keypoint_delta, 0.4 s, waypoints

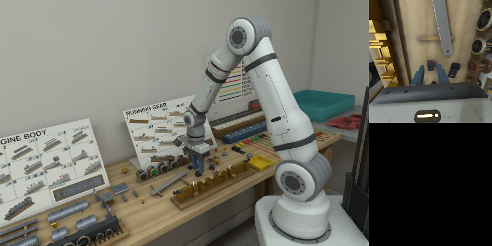R 14 508 876, 0 100 0, -59 0 81, 32. Base. Camera 1403, -3 33 94, 100 9 0

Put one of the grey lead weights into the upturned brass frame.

R500517500499500500500500501 B500500500
